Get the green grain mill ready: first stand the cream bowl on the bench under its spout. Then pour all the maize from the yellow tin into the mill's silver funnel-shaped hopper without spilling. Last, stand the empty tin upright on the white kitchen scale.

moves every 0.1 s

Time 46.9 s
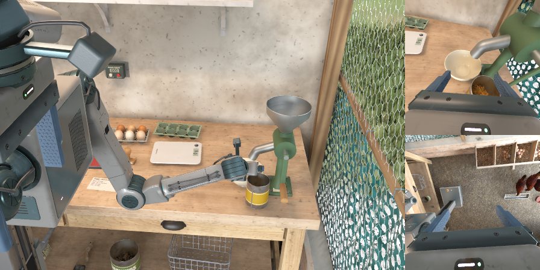C532 R458567326500600500491500400110e377548348 L544727557531553579595487471102e441727524

L520504472525505503500
L518504474523504502500
L515505477520504501500
L511504483515503501500
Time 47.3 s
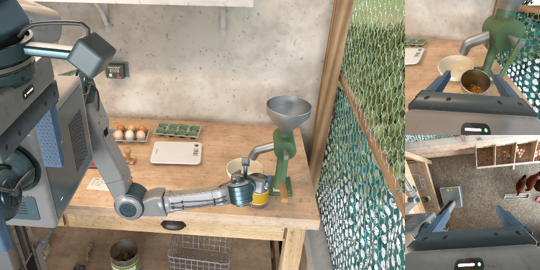C532 R458567326500600500491500400110e377548348 L549729548534533588594497465102e442726511

L508502488510503501500
hold
hold
L500499500501500500500
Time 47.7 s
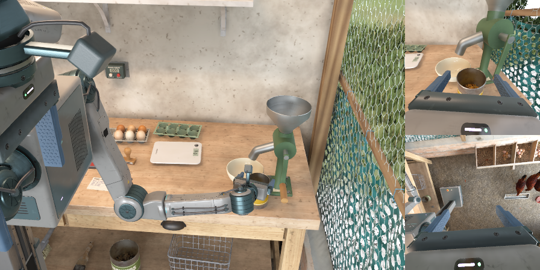C532 R458567326500600500491500400110e377548348 L551729546535527590593500463102e442725508

hold
hold
hold
L500506505
L501514509
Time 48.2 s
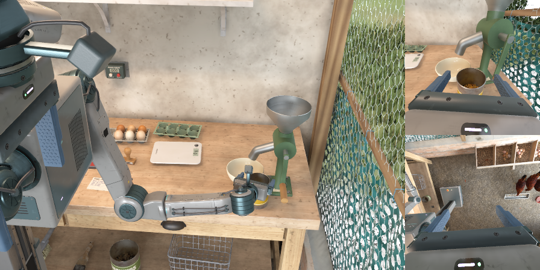C532 R458567326500600500491500400110e377548348 L551730546535527590593501463102e443725508

L503528515500500499500
L505539519
L506541520
L505536518
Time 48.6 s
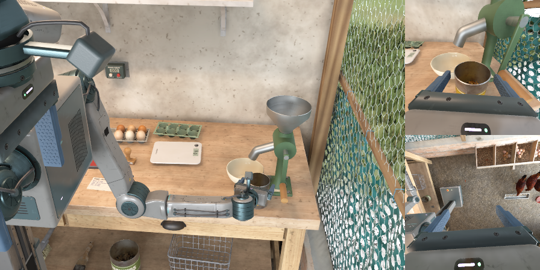C532 R458567326500600500491500400110e377548348 L553738550535526590593500464102e444725512

L504527514
L502520510
L501513507
L500509505
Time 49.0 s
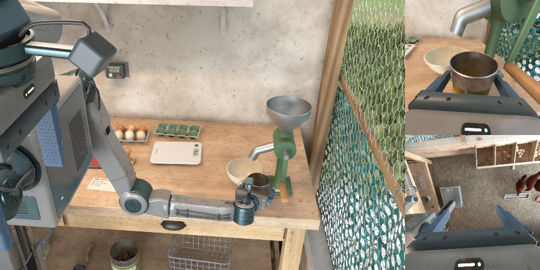C532 R458567326500600500491500400110e377548348 L554748554535526590593500464102e445725515

L500505504
hold
hold
L499499501500500500460
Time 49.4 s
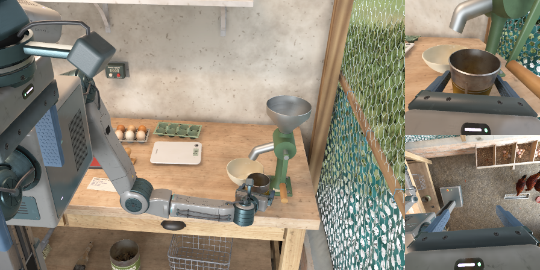C532 R458567326500600500491500400110e377548348 L554750555535526590593500464102e446725516

L499499501500500500460
L499499501500500500460
hold
hold
L499499501499500500460
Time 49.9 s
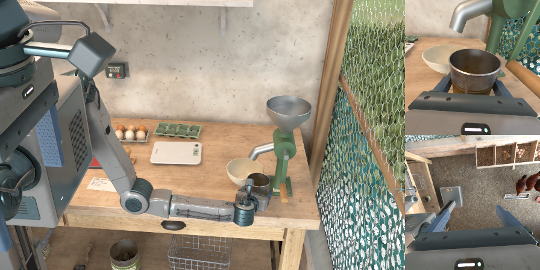C532 R458567326500600500491500400110e377548348 L554750555535526590593500463081e446725516

L499499501499500500490
L499499501500500500490
L499498501500500500490
L499496501
L499492501
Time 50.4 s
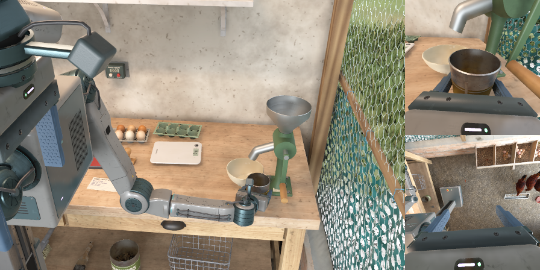C532 R458567326500600500491500400110e377548348 L554750555535526590593500463082e445725516

L499484501
L499477501
L499472500
L499470500
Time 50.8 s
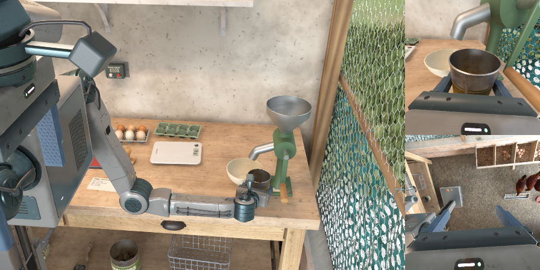C532 R458567326500600500491500400110e377548348 L554744555535527590593500464082e445725516

L499475500
L499481501
L499489501
hold
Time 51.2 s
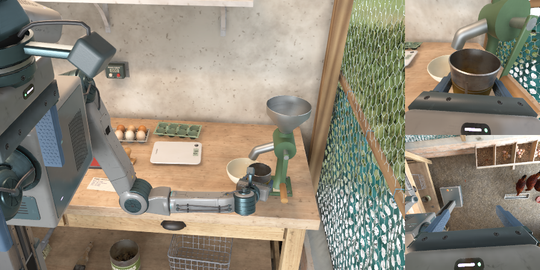C532 R458567326500600500491500400110e377548348 L554738555535527590593500463082e445725516

hold
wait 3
L499498501
L499498502
hold
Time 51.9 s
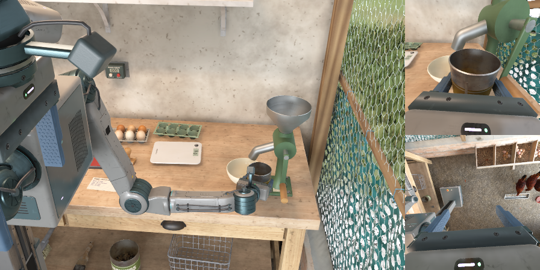C532 R458567326500600500491500400110e377548348 L555737555535527590593500464082e445725516

hold
hold
L498493501
L498486501
L499473500500502500500
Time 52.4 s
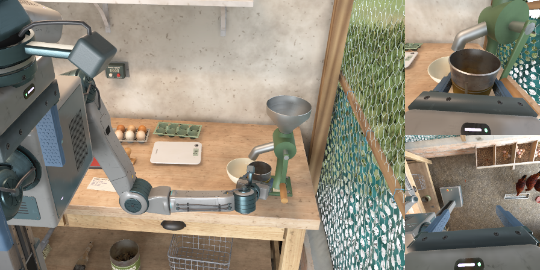C532 R458567326500600500491500400110e377548348 L554736555535527590593500463082e445725516

L501460499500504500500
L503445497500508499500
L505435495500511499500
L508428492500514499500
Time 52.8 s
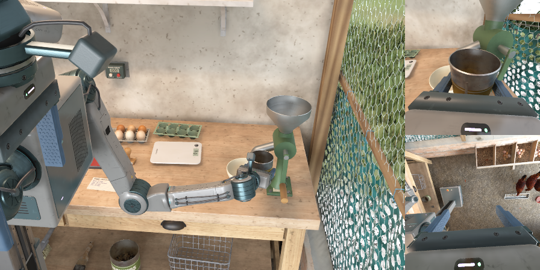C532 R458567326500600500491500400110e377548348 L556721554541527587590500457082e445725515

L511425489500515500500
L515425484500515499500
L519428480499515498500
L522434476495514494500
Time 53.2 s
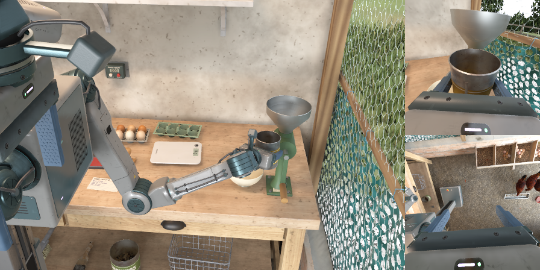C532 R458567326500600500491500400110e377548348 L559701550554527580583499444082e449723513

L524440474490513489500
L525446472486512486500
L527450470483512485500
L530451471482512485500
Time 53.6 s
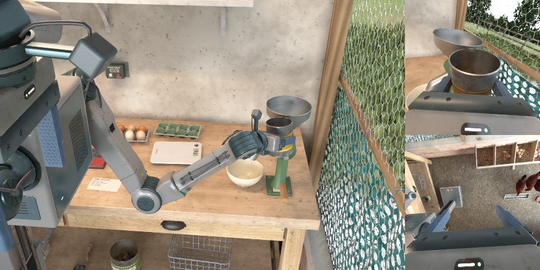C532 R458567326500600500491500400110e377548348 L569680540569529566572481433081e458718509

L533451476481513486500
L536451487481513487500
L538454501481513487500
L537460517480512488500
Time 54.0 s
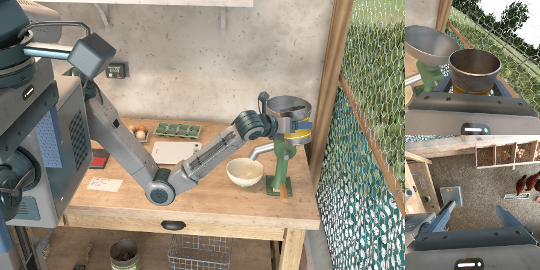C532 R458567326500600500491500400110e377548348 L579667534580530552560460431081e469710513

L534467530480512489500
L529474538481509490500
L523481539483506491500
L516487533486503493500
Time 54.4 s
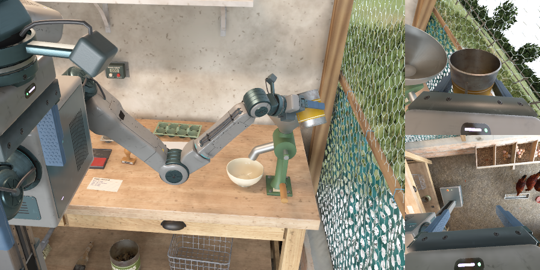C532 R458567327500600500491500400110e377548348 L590657542589529535546439435081e477704531

L509491524490502496500
L504494513
L501496506498500499500
hold
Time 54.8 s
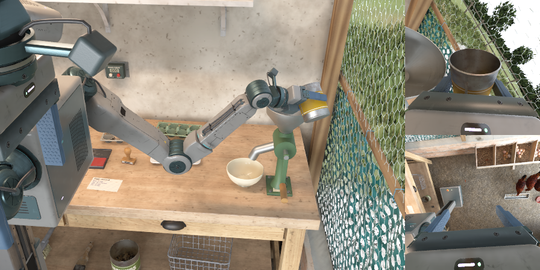C532 R458567327500600500491500400110e377548348 L594655549591529530541430441081e479701539

hold
hold
hold
hold
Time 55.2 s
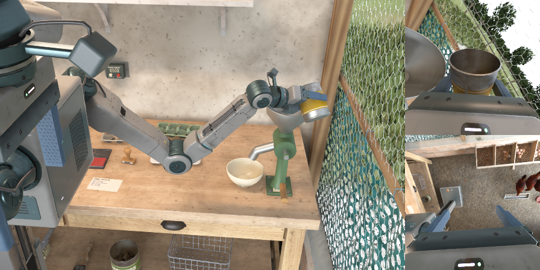C532 R458567326500600500491500400110e377548348 L594655549591529530541430442081e479701539

L498498501
hold
hold
hold
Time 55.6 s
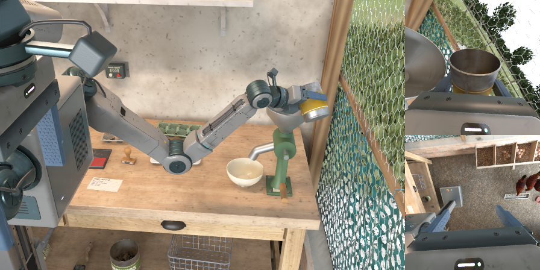C532 R458567326500600500491500400110e377548348 L594655549591529530541430442081e479701539

hold
hold
L498497502498500499500
L498497502496500498500
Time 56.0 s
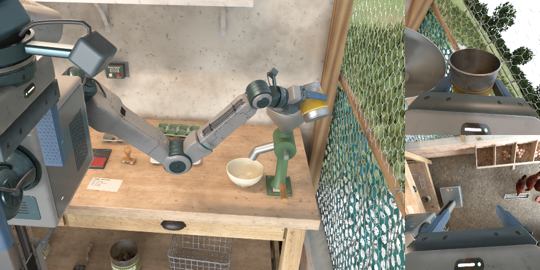C532 R458567326500600500491500400110e377548348 L594655549591529530541430442082e479701539

L498496503492500496500
L497496503489500494500
L497495504484500492500
L496495505481500491500
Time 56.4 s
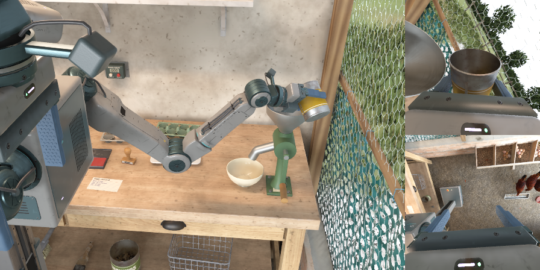C532 R458567326500600500491500400110e377548348 L594654550592527527537422450082e478702542

L496495506479500490500
L496495507478500490500
L496494507477500490500
L495494507477500490500
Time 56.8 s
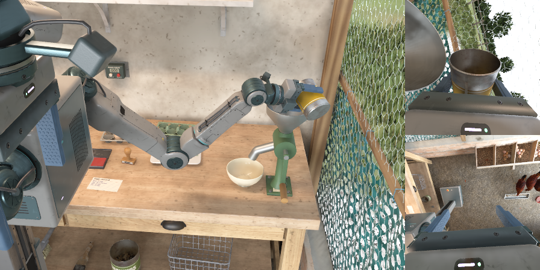C532 R458567326500600500491500400110e377548348 L593653552595523521529409471081e475702548

L495494507477500489500
L495494507478500489500
L495495507479501490500
L495494507481500491500
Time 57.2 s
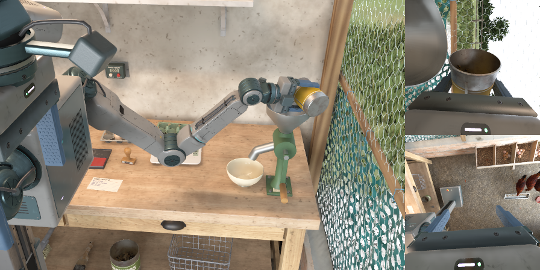C532 R458567327500600500491500400110e377548348 L592652554597517516518402494081e472703554

L495495507483500492500
L496496507484500493500
L496495506486500493500
L496495506487500494500
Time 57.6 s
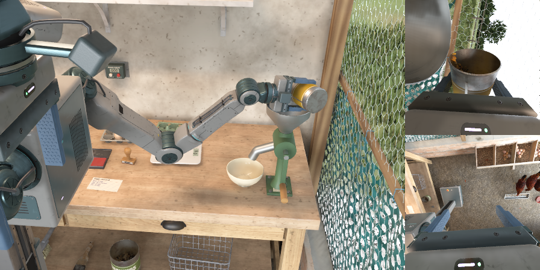C532 R458567327500600500491500400110e377548348 L591651556598511513510401513081e469704558

L496495506488500494500
L496496506488500494500
L496496506488500494500
L495496506488500494500
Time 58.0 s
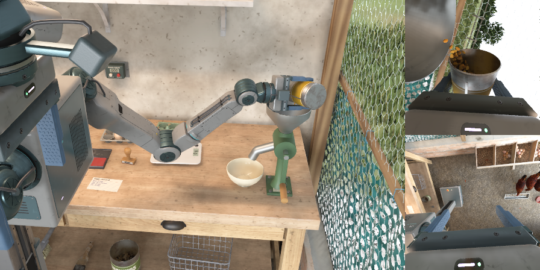C532 R458567327500600500491500400110e377548348 L590650558599507512504404526081e467704561

L495495506488500495500
L495495507488500495500
L496495507488500495500
L496495507488500494500
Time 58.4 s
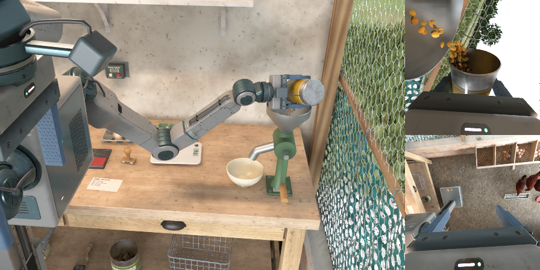C532 R458567327500600500491500400110e377548348 L589649560599503512498408539081e465704564

L496494506488500494500
L495495507488500494500
L495494507488500494500
L495495507488500494500
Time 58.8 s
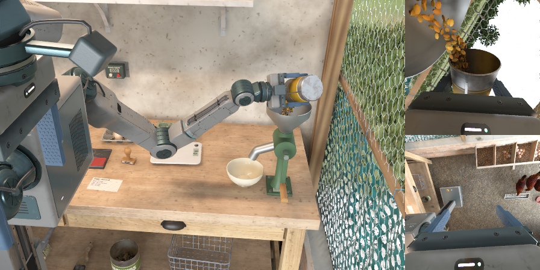C532 R458567327500600500491500400110e377548348 L589648562599499511493414551081e463705566

L495495507488500494500
L495496508488500494500
L495496508487500494500
L495496508488500495500
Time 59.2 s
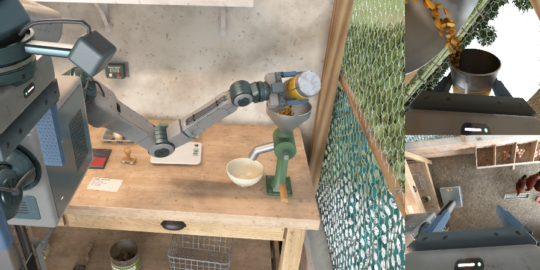C532 R458567327500600500491500400110e377548348 L587647564599494512488423562081e461705569

L496496507490500495500
L497497505492500496500
L497498503
hold
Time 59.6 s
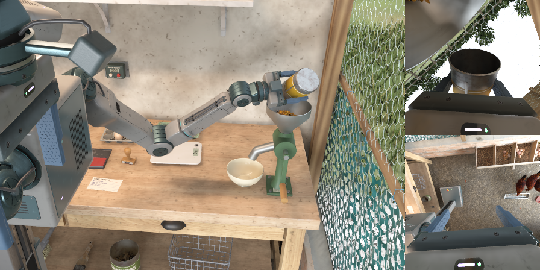C532 R458567327500600500491500400110e377548348 L587647566599491513485429569081e460705570

L498498501
hold
hold
L499499500501500501500
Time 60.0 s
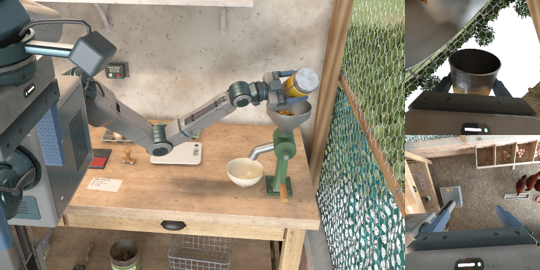C532 R458567327500600500491500400110e377548348 L587647566599490513484430570081e460705571

L500499498503500502500
L501500495507500503500
L502500493511500505500
L503501490516500507500
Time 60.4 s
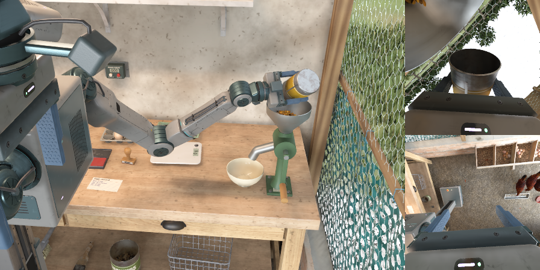C532 R458567327500600500491500400110e377548348 L587647565599493512486426566081e461705569

L503502488519500509500
L504504487521501510500
L504505487522501510500
L504505488523500510500
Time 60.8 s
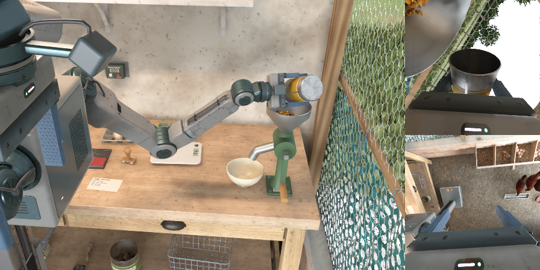C532 R458567327500600500491500400110e377548348 L589648562599499511494414550081e464704566

L504504488523500510500
L504503489523500510500
L502503488522500510500
L494502485522500510500
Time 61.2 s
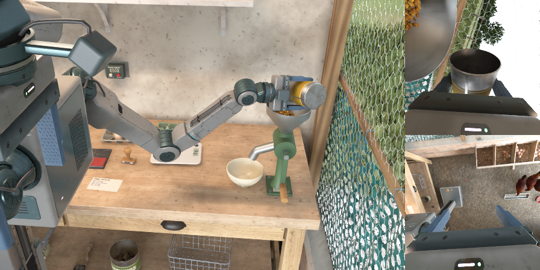C532 R458567327500600500491500400110e377548348 L590650558599507512504404526081e468704560

L483501479521500510500
L466502475520498509500
L450505473519495509500
L439511481518493509500
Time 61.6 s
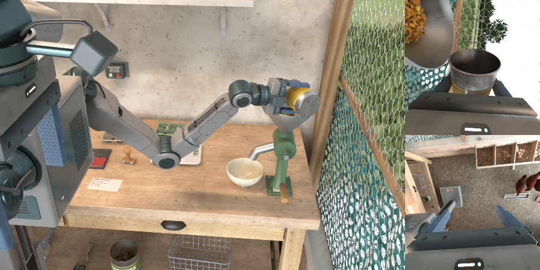C532 R458567327500600500491500400110e377548348 L582652550597515517516401500081e467708553

L433517493518491509500
L433524509517490510500
L436529522517490510500
L441533534517490511500
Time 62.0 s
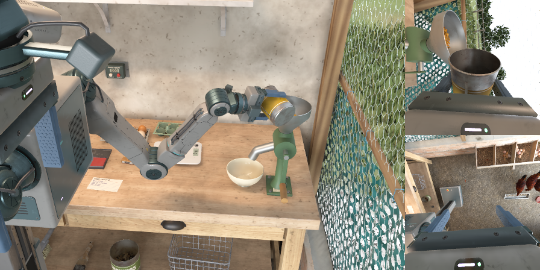C532 R458567326500600500491500400110e377548348 L564657549594520528525404485081e455717551

L445536541517490511500
L448536545516490511500
L449536547516490512500
L449536548516490512500
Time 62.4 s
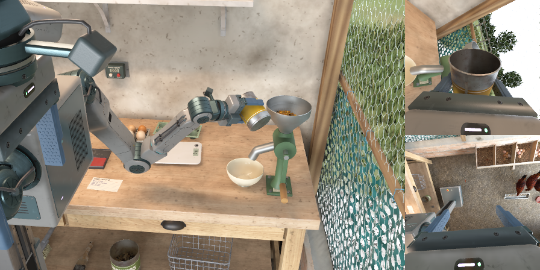C532 R458567327500600500491500400110e377548348 L545671563586525544541414470081e438719566

L450536547515490513500
L450536547515490513500
L450535547515490514500
L450535547514490514500
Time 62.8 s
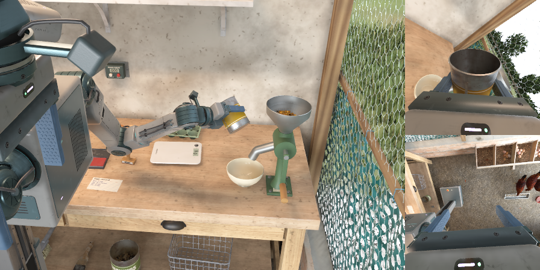C532 R458567327500600500491500400110e377548348 L529683578577528557556427461081e419713586

L450535546514490515500
L450535546513490515500
L450535546513490515500
L449535546513490515500
